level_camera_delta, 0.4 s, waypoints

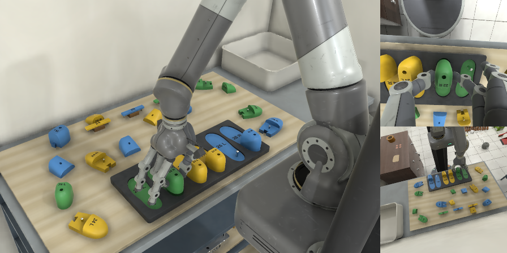R -20 705 736, 0 100 -1, -76 -1 -65, 34, tips 0 -30 175, 30 95 176, 0 28 178, -30 94 176. Base. Camera 781, 2 59 81, 100 -3 0

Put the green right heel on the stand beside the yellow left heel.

R500509500501500500486t500528489i500500500m500458480r500500500 B500500501
